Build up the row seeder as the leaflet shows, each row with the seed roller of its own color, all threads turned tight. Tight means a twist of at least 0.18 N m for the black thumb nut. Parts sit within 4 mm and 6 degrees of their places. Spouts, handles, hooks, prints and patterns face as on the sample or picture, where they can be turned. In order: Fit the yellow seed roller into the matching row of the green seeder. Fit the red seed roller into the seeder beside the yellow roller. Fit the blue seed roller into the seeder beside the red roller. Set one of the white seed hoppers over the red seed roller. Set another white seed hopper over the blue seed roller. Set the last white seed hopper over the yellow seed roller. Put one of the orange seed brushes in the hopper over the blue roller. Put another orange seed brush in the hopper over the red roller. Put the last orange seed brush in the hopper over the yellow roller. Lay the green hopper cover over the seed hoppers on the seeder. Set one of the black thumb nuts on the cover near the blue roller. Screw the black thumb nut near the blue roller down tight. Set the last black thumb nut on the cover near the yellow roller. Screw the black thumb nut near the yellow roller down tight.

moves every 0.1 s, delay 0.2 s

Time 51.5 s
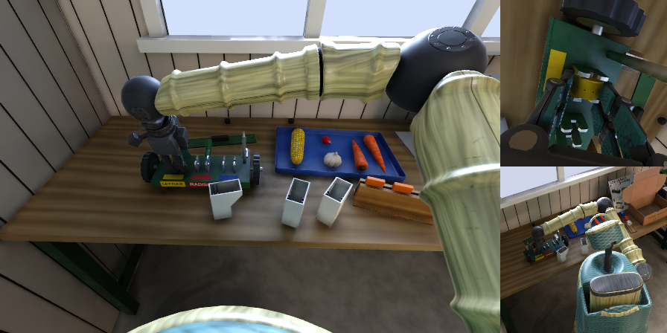C542 R448603372501595531502469595036e565529334

R500497499
R500493498
R501485495
R503473490
R515466485499500500500e518485491
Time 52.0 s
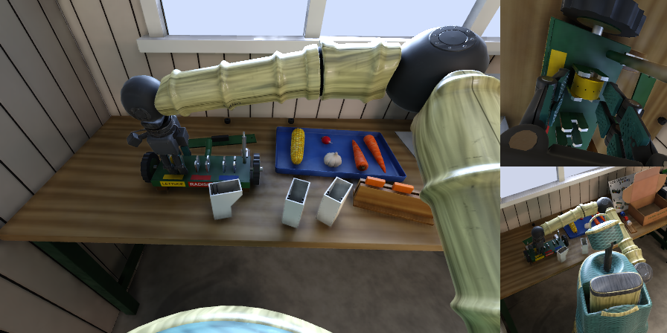C542 R448602371501595531502469595050e565528333

R536467481498501500500e537487488
R552474481497502500500
R560481482497502501500
R562487485496502500500
R565490488496502500500
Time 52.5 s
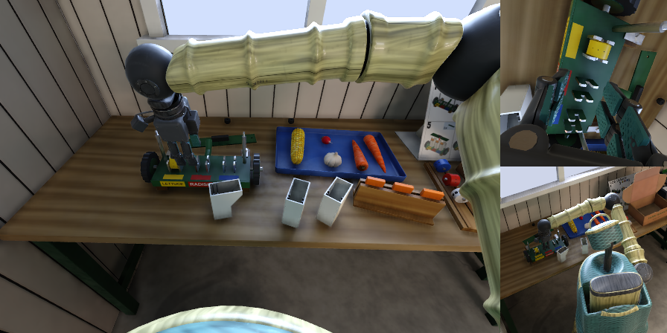C542 R462587363501596529503471596049e579521328

R566493490496502500500e562507475
R567495491496502500500e561511473
R567497494496502500500e559512470
R566498496496502500500e556512468
R567499497496502500500e554514465
